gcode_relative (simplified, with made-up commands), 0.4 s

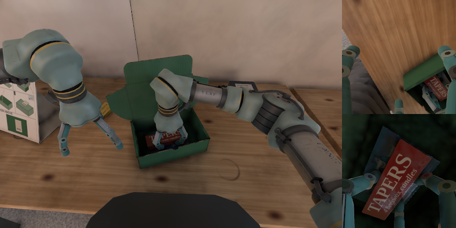R 467 24 30, 0 0 -100, -95 -32 0, 58, tips 0 -43 147, 28 18 146, -30 18 146. L 385 230 148, 0 0 -100, 99 17 0, 142, tips 0 80 147, 70 -40 147, -70 -40 147. Base. Head 2 45. Camera 108 4 522, 71 2 -70, 3 -100 0

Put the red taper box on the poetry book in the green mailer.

T1 G91 G1 X0.0 Y0.0 Z0.0 A0.0 B0.0 C0.0 S57.8
T1 M100 (thumb) 0.0 -16.0 3.0
T1 M100 (index) 1.7 10.5 1.6
T1 M100 (middle) -0.6 9.3 1.3
T2 G91 G1 X-11.1 Y19.7 Z-0.4 A-0.1 B0.1 C-11.6 S122.8
T2 M100 (thumb) 0.0 -13.5 0.0
T2 M100 (index) -11.3 6.9 0.3
T2 M100 (middle) 10.4 6.5 0.7
